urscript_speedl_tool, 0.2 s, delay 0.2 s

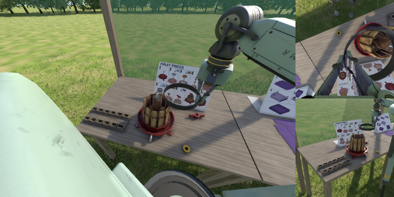R 218 283 293, 1 100 -1, -82 1 57, 6. Base. Camera 1352, 0 69 72, 100 0 0

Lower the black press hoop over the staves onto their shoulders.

speedl(in_tool([0.035, 0.184, 0.063, 0.00, 0.00, 0.00]), a=5)
rq_move(255)
set_base([0.000, 0.000, 0.00])
